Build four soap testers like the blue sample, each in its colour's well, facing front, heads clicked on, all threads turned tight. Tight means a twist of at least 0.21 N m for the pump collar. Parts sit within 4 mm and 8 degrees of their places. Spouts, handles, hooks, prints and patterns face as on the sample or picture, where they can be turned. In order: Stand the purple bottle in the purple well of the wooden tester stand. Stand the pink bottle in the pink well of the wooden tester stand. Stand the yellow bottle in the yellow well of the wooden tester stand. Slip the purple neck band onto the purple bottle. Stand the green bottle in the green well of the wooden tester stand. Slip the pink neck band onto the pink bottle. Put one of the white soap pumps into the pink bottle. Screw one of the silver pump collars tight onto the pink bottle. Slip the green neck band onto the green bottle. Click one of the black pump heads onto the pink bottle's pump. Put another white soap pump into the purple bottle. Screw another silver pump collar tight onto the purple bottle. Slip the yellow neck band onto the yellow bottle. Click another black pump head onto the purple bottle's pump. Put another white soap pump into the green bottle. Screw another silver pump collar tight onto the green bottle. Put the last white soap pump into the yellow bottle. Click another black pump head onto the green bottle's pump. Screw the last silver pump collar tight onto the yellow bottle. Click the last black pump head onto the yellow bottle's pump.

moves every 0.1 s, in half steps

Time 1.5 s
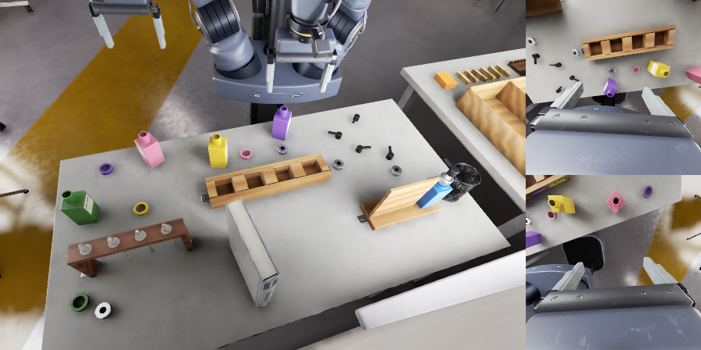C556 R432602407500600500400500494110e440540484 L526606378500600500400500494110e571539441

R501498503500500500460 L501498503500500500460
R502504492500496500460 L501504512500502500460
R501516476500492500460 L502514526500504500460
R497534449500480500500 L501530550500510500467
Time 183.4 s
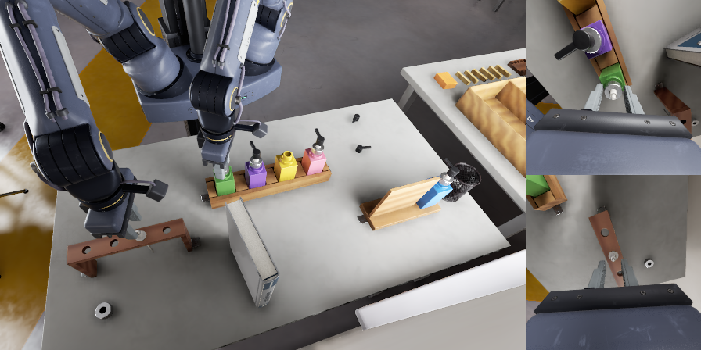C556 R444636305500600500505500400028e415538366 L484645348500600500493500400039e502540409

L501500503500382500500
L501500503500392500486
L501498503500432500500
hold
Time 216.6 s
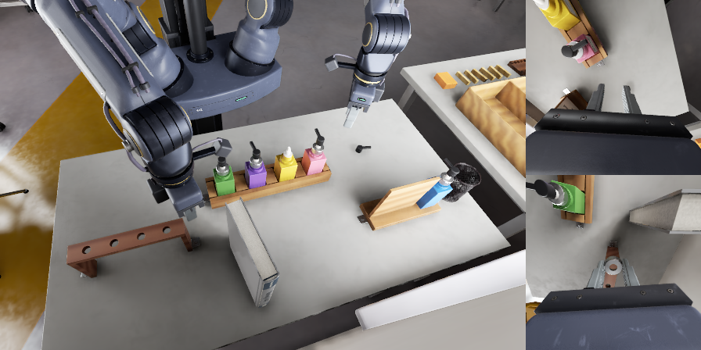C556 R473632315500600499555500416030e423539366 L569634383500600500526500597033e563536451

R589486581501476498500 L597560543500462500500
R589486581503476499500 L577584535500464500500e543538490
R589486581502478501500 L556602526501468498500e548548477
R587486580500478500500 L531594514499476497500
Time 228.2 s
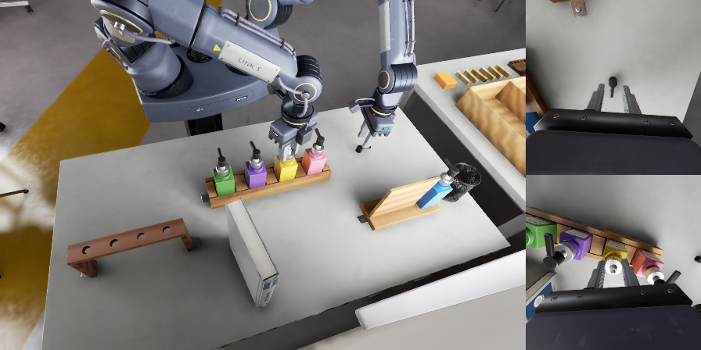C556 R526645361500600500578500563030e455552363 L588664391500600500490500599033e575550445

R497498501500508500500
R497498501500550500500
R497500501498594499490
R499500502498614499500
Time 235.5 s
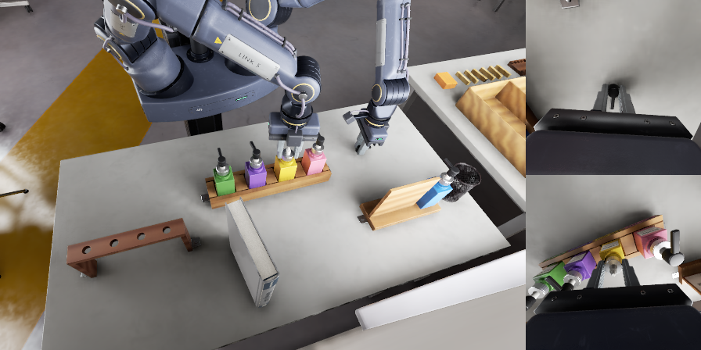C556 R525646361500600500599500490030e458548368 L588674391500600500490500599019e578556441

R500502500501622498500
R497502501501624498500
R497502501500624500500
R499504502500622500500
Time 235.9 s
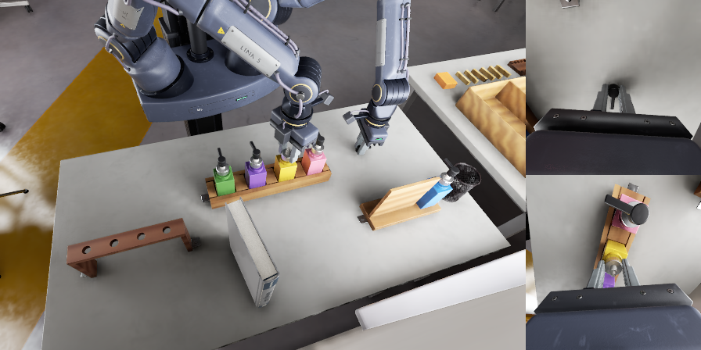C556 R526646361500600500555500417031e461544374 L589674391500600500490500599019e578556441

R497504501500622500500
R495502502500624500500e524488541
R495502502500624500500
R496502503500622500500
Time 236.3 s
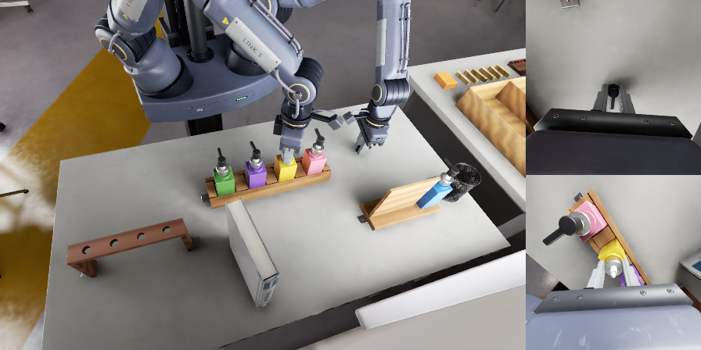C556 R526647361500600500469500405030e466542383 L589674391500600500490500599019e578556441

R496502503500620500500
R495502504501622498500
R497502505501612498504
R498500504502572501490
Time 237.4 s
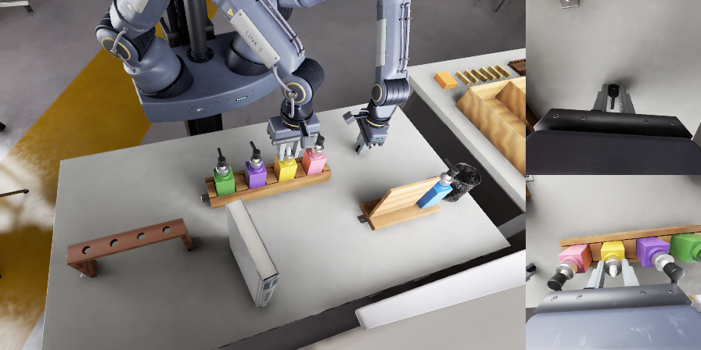C556 R525647361500600500404500472029e471541391 L589674391500600500490500599019e578556441

hold
hold
hold
hold
hold
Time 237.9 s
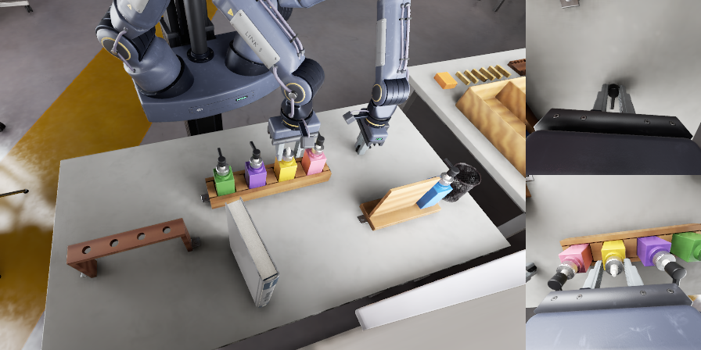C556 R526647361500600500404500473038e471541391 L589674391500600500490500599019e578556441

hold
R497488501 L497490501
R497474501 L497476501500496500500
R497452501 L494444499500480500500
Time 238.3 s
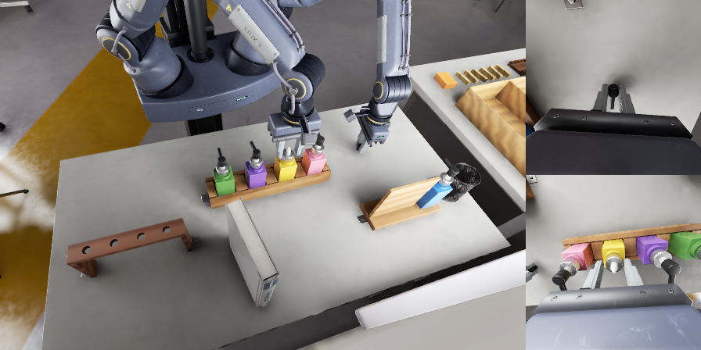C556 R526643361500600500404500473038e470539392 L588671391500600500487500599019e577554442

R491436500 L488414496500464500500
R464430504 L474392489501448498500
R431436508 L457386478500434500500
R403456509 L438394468502426501500
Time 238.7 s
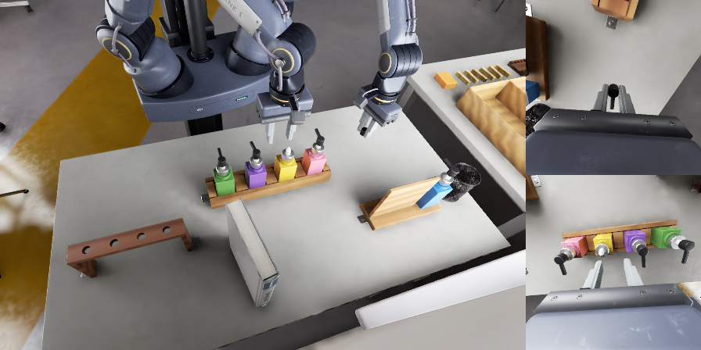C556 R516630362501600500404501473038e459532395 L582648387500600499447501585019e568541446

R386476512 L422408460502420501500
R379490513 L408428451500416500500
R378496514 L398446448500416500500
R379498513 L393458446500416500500
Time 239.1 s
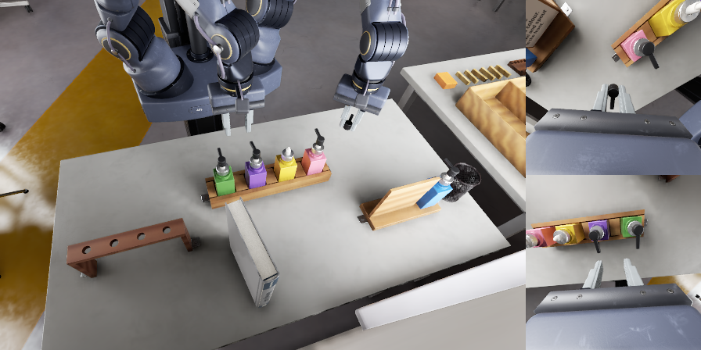C556 R490628364501600500404501473038e439523398 L562634376500600500407500538019e556533443

R379500513 L390464442500418500500
R384502513 L392470443499426502500
R390504513 L396478445499434502500
R413506512 L414494456500450500500
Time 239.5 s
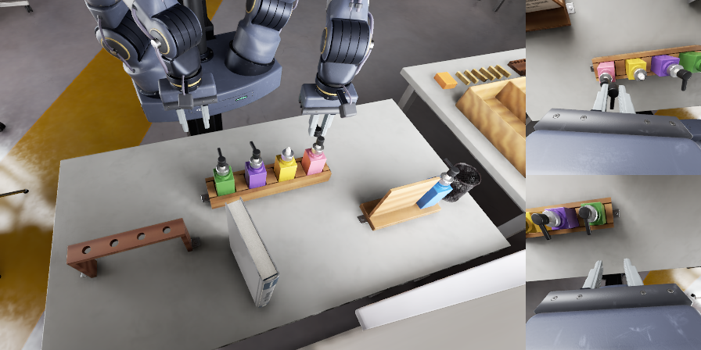C556 R468628367501600500404501473038e418520402 L541628365500600500400500491019e546532434

R437508508 L438508471500466500500
R464508504 L468514484497480501500
R483506503499500502500 L488512494497490501500
L497506501
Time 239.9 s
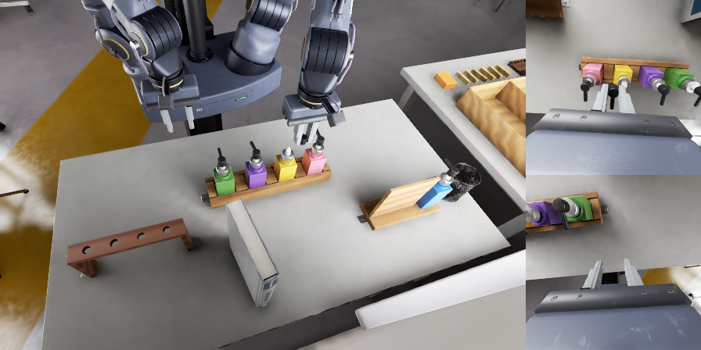C556 R459630368500600500404500473038e411520403 L533631360500600500404500473019e542533428

hold
L501500503
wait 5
R501500503 L501498503
hold
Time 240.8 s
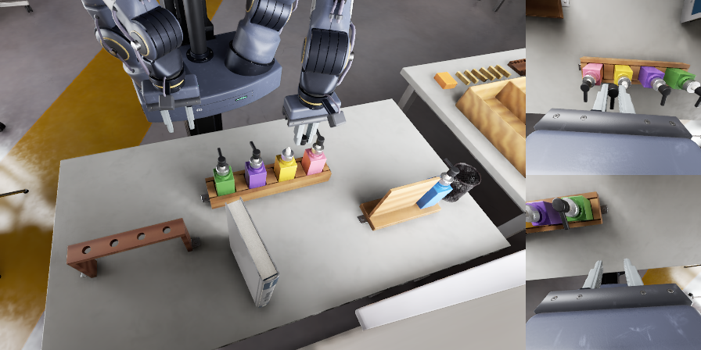C556 R459630368500600500404500473038e411520403 L533631361500600500404500474019e542533428

L501500503
hold
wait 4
L483500503
L470502502
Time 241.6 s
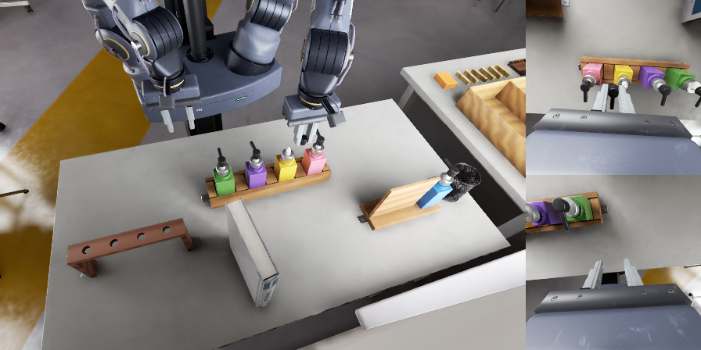C556 R459630368500600500404500473038e411520403 L532631361500600500404500473019e542533428

L465512502
L468520502
L479520503
L494514504
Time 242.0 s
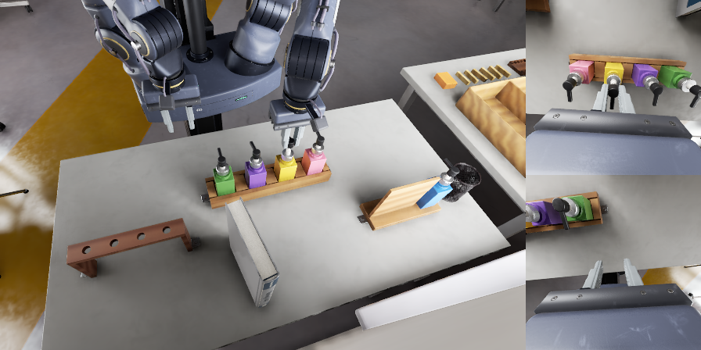C556 R459630368500600500404500473038e412520403 L525635361500600500404500474019e539533425

L499508502
L502504501
L501502503
L499502502
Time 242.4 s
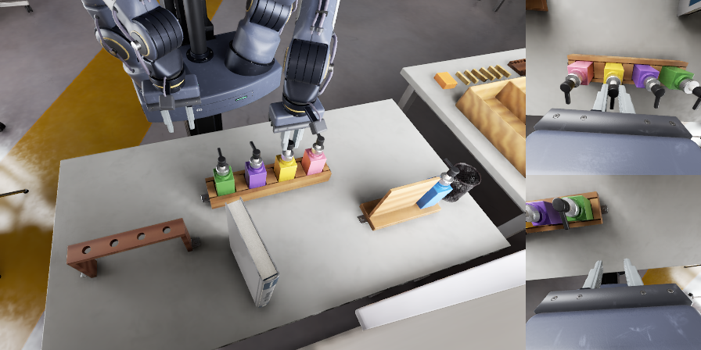C556 R459630368500600500404500473038e412520403 L525636361500600500404500474019e539534424

L499502502
L499504502
L501506503
L501506503
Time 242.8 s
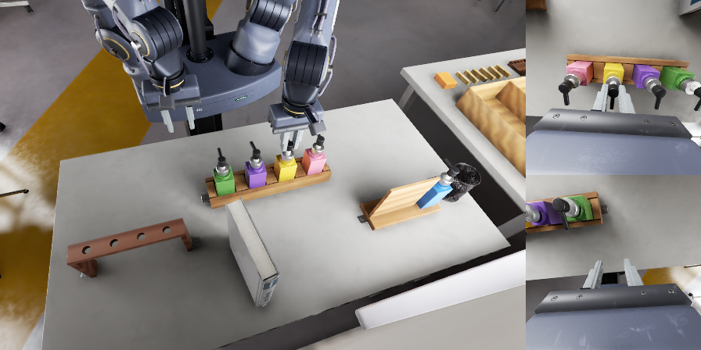C556 R459630368500600500404500473038e411520403 L525638361500600500404500473019e539534424

hold
L499500502
hold
hold
L499498502500502500511
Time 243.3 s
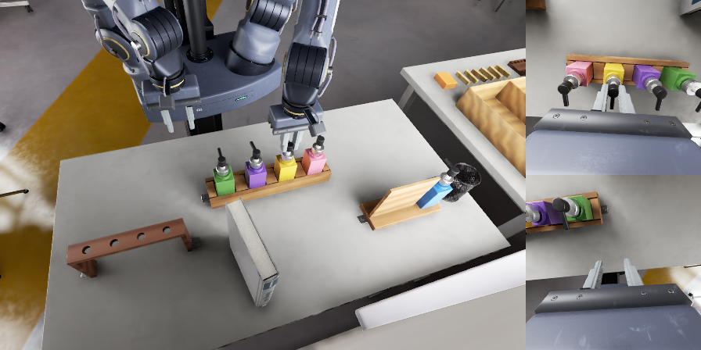C556 R459630368500600500404500473038e411520403 L525638361500600500404500474019e539534424

Le508506497
hold
hold
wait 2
L499492502
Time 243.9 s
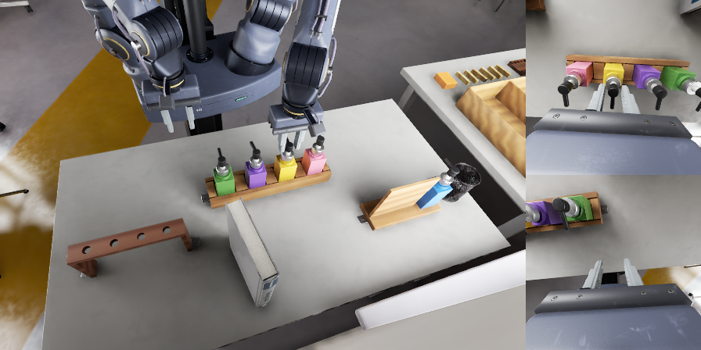C556 R459630368500600500404500473038e411520403 L525638361500600500403500474030e541535424

L499480502
L499474502
L501476503
L501486503
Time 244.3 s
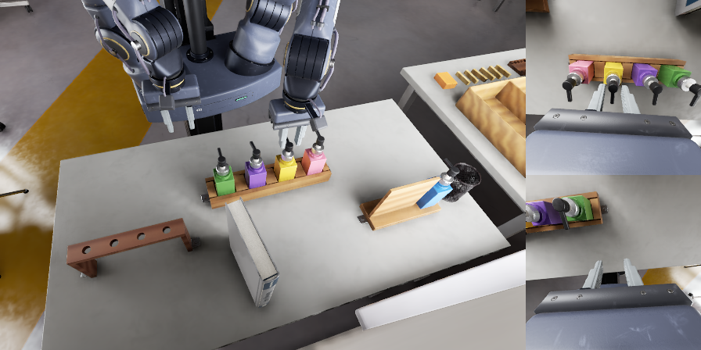C556 R459630368500600500404500473038e411520403 L525634361500600500403500474030e540533426

L499494502
hold
hold
L501500503500500500478
hold
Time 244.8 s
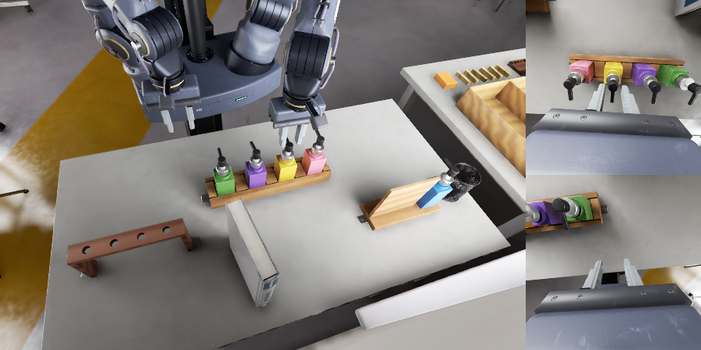C556 R459630368500600500404500473038e411520403 L525633361500600500403500474030e540533426

hold
hold
hold
hold
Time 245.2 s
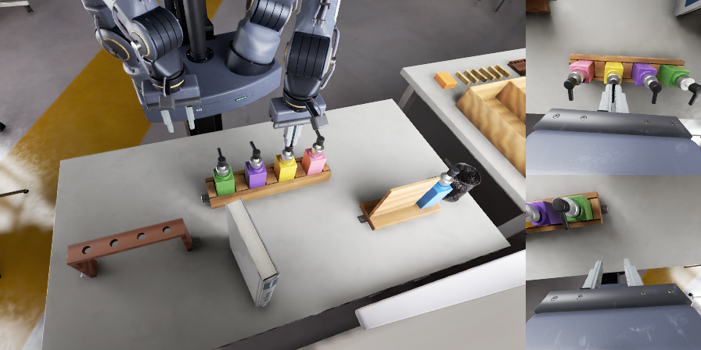C556 R459630368500600500404500473038e411520403 L525633361500600500403500474005e540533426

L499502502
L499512502
L499516502
L499516502
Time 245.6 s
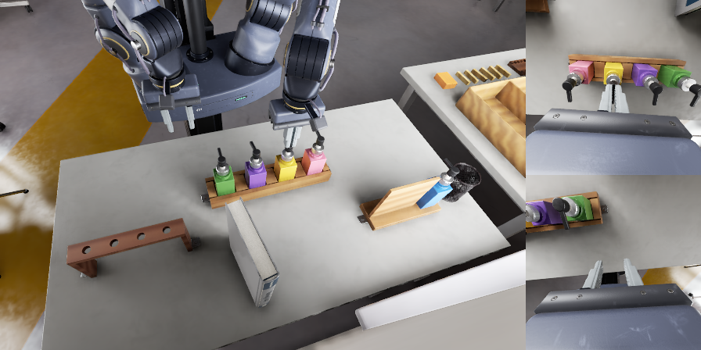C556 R459630368500600500404500473038e411520403 L525634361500600500403500474005e540533425

L499522502
L501526503
L501532503
L501538503
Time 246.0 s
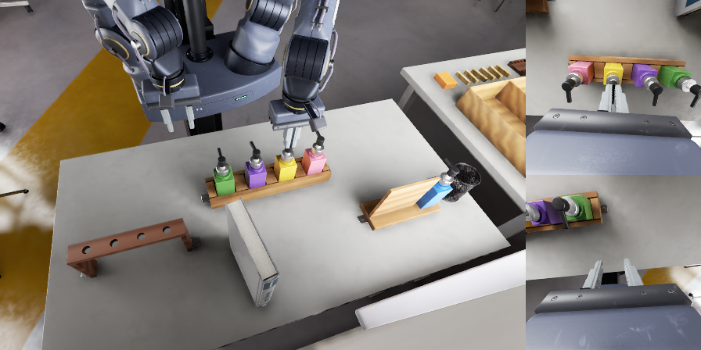C556 R459630368500600500404500473038e412520403 L525635361500600499403500474005e540534425

L501538503
hold
L501530503
L501514503
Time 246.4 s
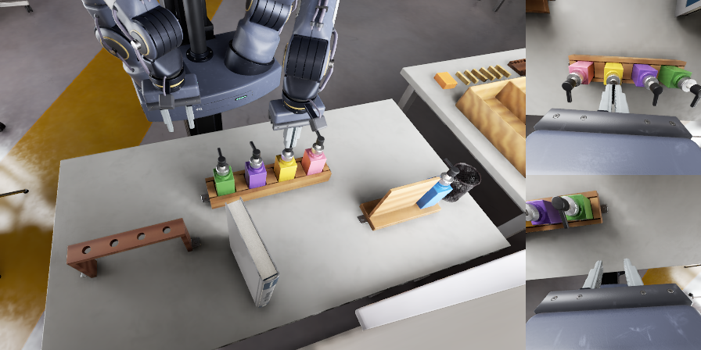C556 R459630368500600500404500473038e412520403 L525635361500600499403500474005e540534425

L501500503
L499494502
L499490502500500500524
hold
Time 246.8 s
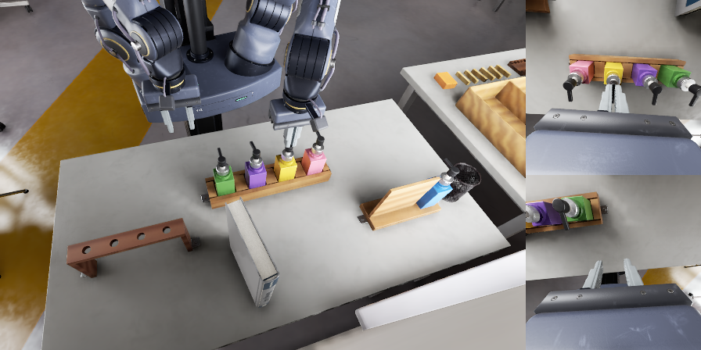C556 R459630367500600500404500473038e411520403 L525634361500600500403500474005e540533425

hold
hold
hold
hold
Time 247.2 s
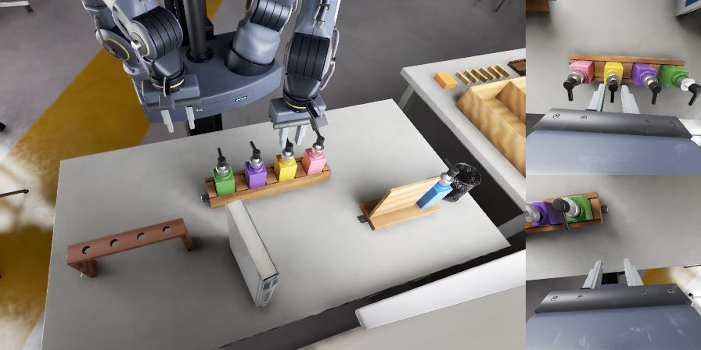C556 R459630368500600500404500473038e411520403 L525633361500600500403500474029e540533426

hold
hold
L499506502
L499520502
L501526503
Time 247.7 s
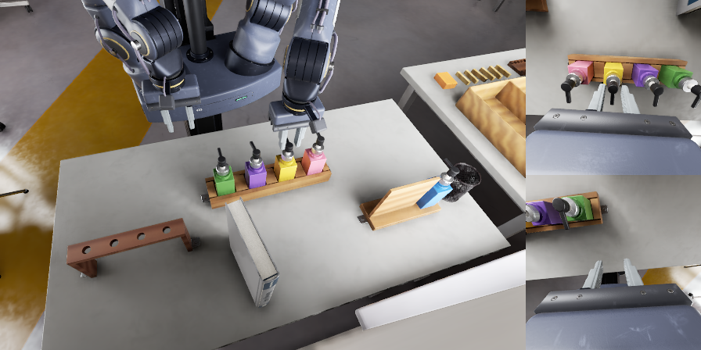C556 R459630368500600500404500473038e411520403 L525635361500600500403500474029e540534425

L501520503
L499508502
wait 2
L499500502500500500478
hold
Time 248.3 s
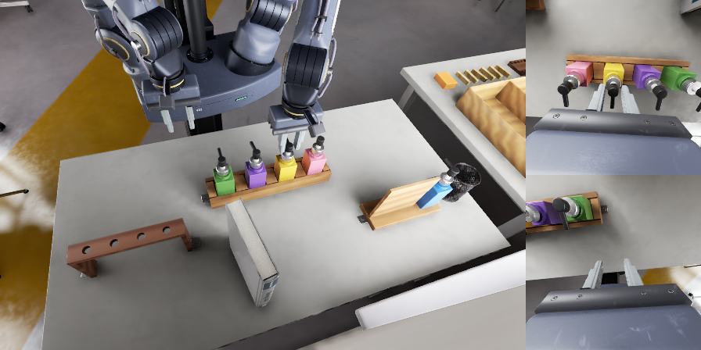C556 R459630368500600500404500473038e411520403 L525638361500600500403500474029e540535423

hold
hold
hold
hold
L499496502
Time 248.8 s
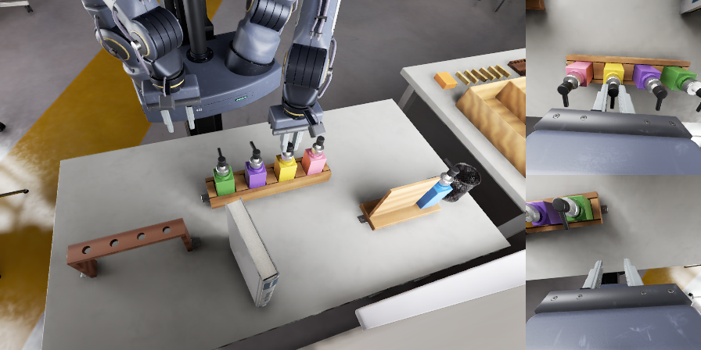C556 R459630368500600500404500473038e411520403 L525638361500600500403500474019e540535423

L499492502
L499486502
L499482502
L501484503
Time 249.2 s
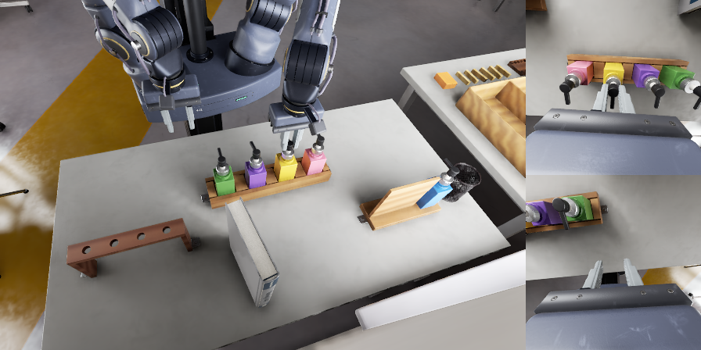C556 R459630368500600500404500473038e411520403 L525636361500600500403500474019e540534424

L501490503
L500494500
hold
L499498502
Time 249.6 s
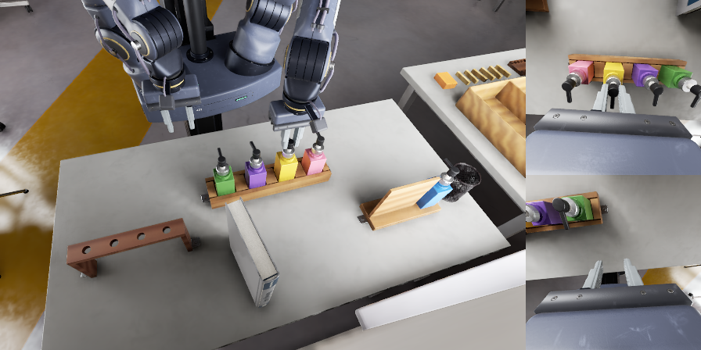C556 R459630368500600500404500473038e411520403 L525635361500600500403500474019e540534425

hold
hold
L501508503
L501516503
L499514502
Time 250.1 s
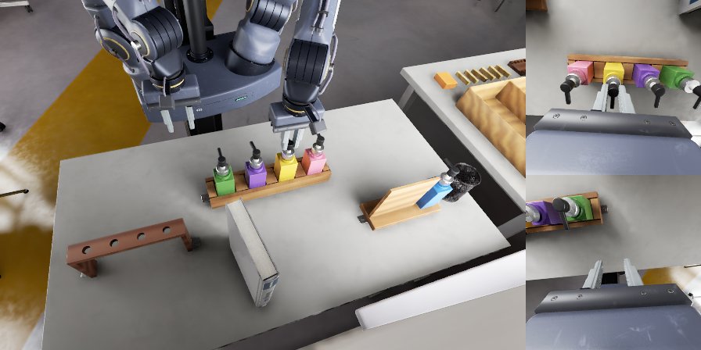C556 R459630368500600500404500473038e411520403 L525637361500600500403500474019e540534424

L499506502
L499504502
L499504502500500500514
hold
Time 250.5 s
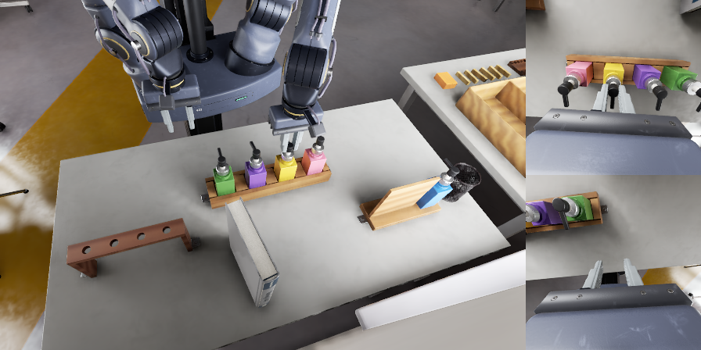C556 R459630368500600500404500473038e411520403 L525638361500600500403500474019e540535423

hold
hold
hold
hold
L499476502500500500518
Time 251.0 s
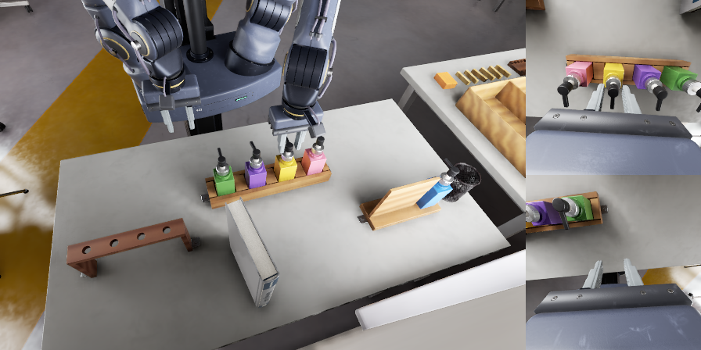C556 R459630368500600500404500473038e411520403 L525639361500600500403500474033e540535423

L500452504
L503424515
L507408530
L513416558
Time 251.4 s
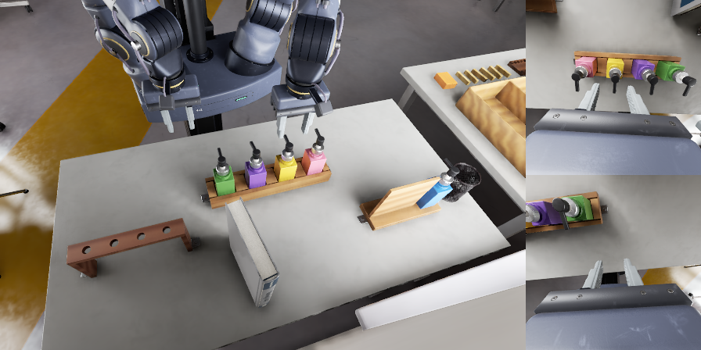C556 R459630368500600500404500473038e411520403 L526624364500600500403500474051e540530432

L519432586
L522456603
L522476601
L519490582
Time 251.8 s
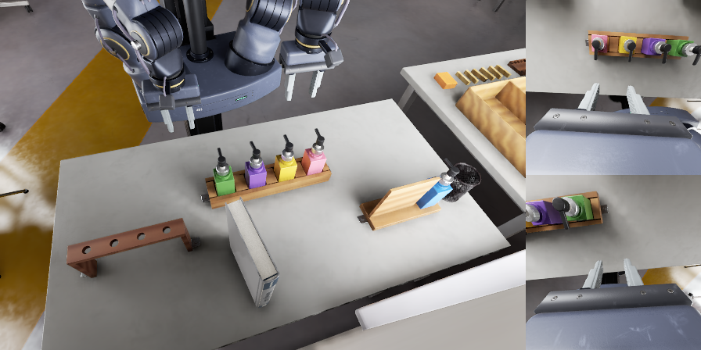C556 R459630368500600500404500473038e411520403 L531613383500600500403500474051e541523455

L513498558
L505504534
L503506517
L501504507
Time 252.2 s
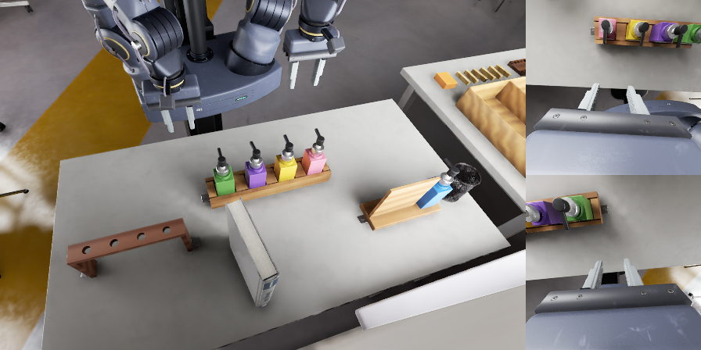C556 R459630368500600500404500473038e412520403 L533614392500600500403500474051e541523463

hold
hold
hold
hold
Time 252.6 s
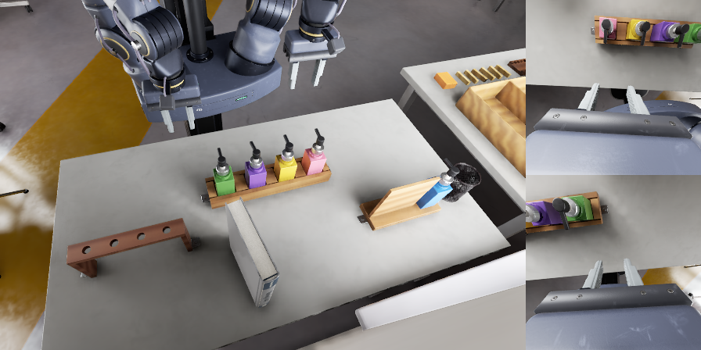C556 R459630368500600500404500473038e412520403 L533614392500600500403500474051e541523463

hold
hold
hold
hold
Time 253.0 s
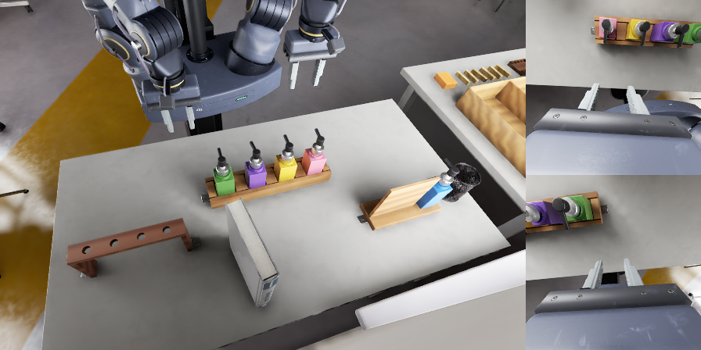C556 R459630368500600500404500473038e412520403 L533614392500600500403500474051e541523463

done
